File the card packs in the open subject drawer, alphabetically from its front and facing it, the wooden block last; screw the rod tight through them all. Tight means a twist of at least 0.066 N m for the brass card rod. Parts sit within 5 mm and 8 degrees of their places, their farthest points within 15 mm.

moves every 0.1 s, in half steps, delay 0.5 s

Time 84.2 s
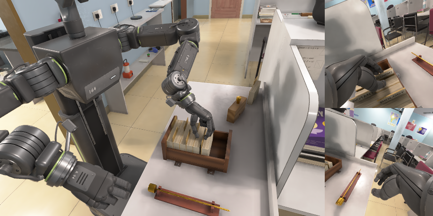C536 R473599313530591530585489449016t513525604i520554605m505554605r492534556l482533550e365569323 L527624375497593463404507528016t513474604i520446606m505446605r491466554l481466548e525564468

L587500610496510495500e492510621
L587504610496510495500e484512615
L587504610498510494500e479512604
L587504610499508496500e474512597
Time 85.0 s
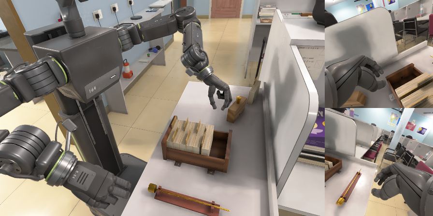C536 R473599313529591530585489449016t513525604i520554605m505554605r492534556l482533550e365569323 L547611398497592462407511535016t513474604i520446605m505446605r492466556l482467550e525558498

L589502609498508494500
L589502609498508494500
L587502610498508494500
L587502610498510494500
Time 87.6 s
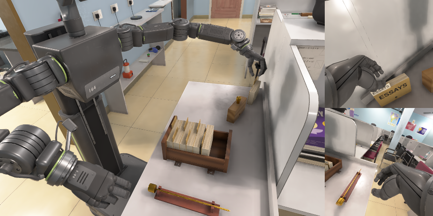C536 R473599313529591530585489449016t513525604i520554605m505554605r492534556l482533550e365568323 L606620468497591458418522553016t513474604i520446605m505446605r492466556l482467550e518574519

L498538501t500496500i500506500m500504500
L497532503
L496520501t500496500i500506499m500504500
L498508501t500497500i500506499m500504500
L498502501t500497500i500505500m500504500
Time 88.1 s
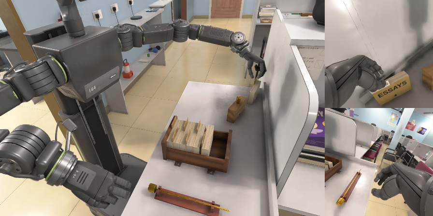C536 R473599313529591530585489449016t513525604i520554605m505554605r492534556l482533550e365568323 L606624468497591458418522553016t513474604i520446605m505446605r492466556l482467550e519576518

Lt500497500i500504500m500504500
Lt500501500i500499500m500504500
Lt500499500i499501500m500501500
L498492501t502482493i497509496m500506496r500500498l501500499
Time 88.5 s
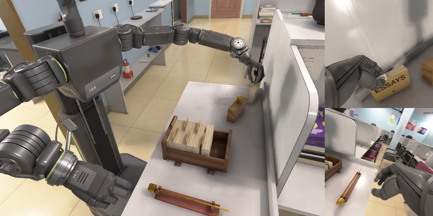C536 R473599313529591530585489449016t513525604i520554605m505554605r492534556l482533550e365568323 L606630468497591458418522553007t513471604i520453605m505450605r492466556l482467550e519579517

L498476501t504469484i495517492m499513492l501500498
L498450501t504472485m499512493r500500497
L496424501l501500498
L491400492m498512493r500500498l500500498
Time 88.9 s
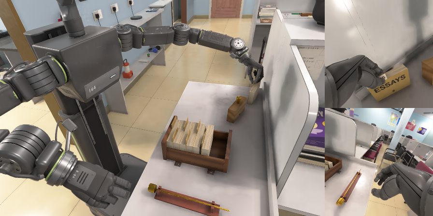C536 R473599313530591530585489449016t513525604i520554605m505554605r492534556l482533550e365568323 L606630468497591458418522553001t513469605i520456606m505455605r492466556l482467550e519580516

L482384480500498500500t504470483i494517492m498514491r500500498l500500498
L466396456498496501500t505467479i493518490m498516489r500500498l500500498
L446424429496494499500t506464476i493520488m497518488r500500498
L428456404496492499500i493521488r500500498l500499498
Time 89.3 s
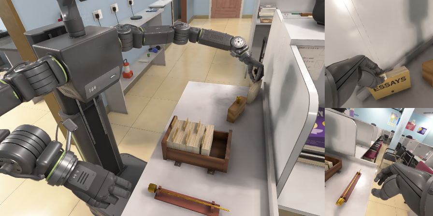C536 R473599313529591530585489449016t513525604i520554605m505554605r492534556l482533550e365568323 L606627468497591458418522553000t513466604i521458605m506456604r492467554l482467548e519578517

L418476393494492500500r500499498
L415484388494492502500
L414488386492492502500e503470491
L414488386492492502500
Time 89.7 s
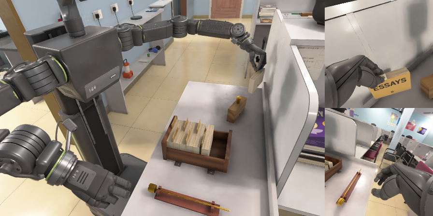C536 R473599313529591530585489449016t513525604i520554605m505554605r492534556l482533550e365568323 L604610465498591458417522552000t512465603i520458605m505456604r492467551l482467546e517570522

L415490388492490502500t507465476r500499499l500499499
L415490388494490502500
L415490388494490502500
L417488389494492500500
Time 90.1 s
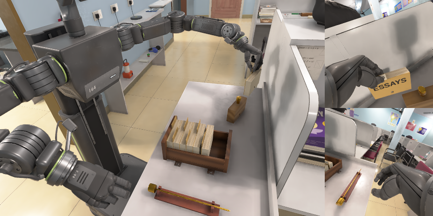C536 R473599313529591530585489449016t513525604i520554605m505554605r492534556l482533550e365568323 L592604447500590456415524547000t512465603i520458605m505456604r492466549l482466544e514566526

L417490389492492500500r500499499e529496437
L417488389492490502500e531492422
L417490389492490502500
L417490389494490502500
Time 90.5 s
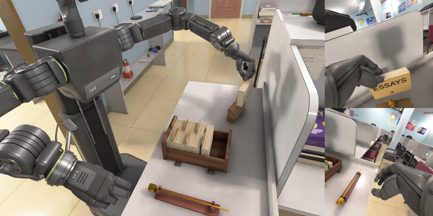C536 R473599313529591530585489449016t513525604i520554605m505554605r492534556l482533550e365569323 L577603428502588453412524542000t512465603i520458605m505456604r492465548l482465543e516562522

L417490389494492500500
L421502396494492500500e520502390
L432524410494492500500e514512400
L450542436e509520424
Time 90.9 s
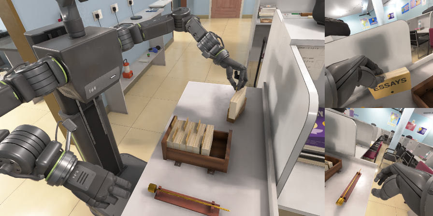C536 R473599313529591530585489449016t513525604i520554605m505554605r492534556l482533550e365569323 L563601408504587450410525536000t512465603i520458605m505456604r492464547l482465543e521561512

L471550465
L486542489
L496524501
hold
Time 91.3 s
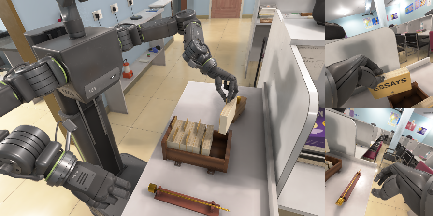C536 R473599313529591530585489449016t513525604i520554605m505554605r492534556l482533550e365569323 L549600389506585448408525530000t512465603i520458605m505456604r492464547l482465543e526561494

hold
hold
hold
Lt508465477i493522487
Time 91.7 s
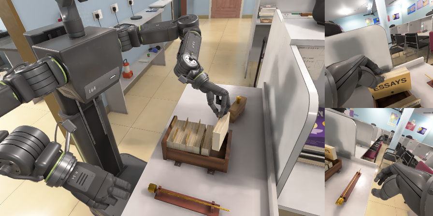C536 R473599313529591530585489449016t513525604i520554605m505554605r492534556l482533550e365569323 L542608380507584447407526528000t512465603i520458605m505456604r492464547l482465543e527565484

L500498506
hold
L500498506
hold
